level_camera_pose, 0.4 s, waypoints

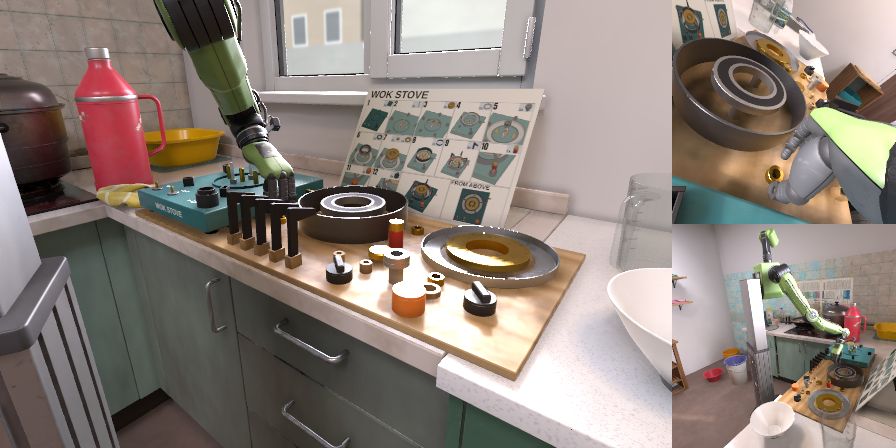R -121 254 774, 0 100 0, 65 0 -76, 20, tips 15 22 125, 15 71 125, 6 44 74, -10 40 66. Base. Camera 1097, -1 35 94, 100 2 0
R470563443500600500565500424020t500500500i500500500m500500500r500500500 B500500500

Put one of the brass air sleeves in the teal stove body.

R470567444500600500561500421011t500507500i500496500
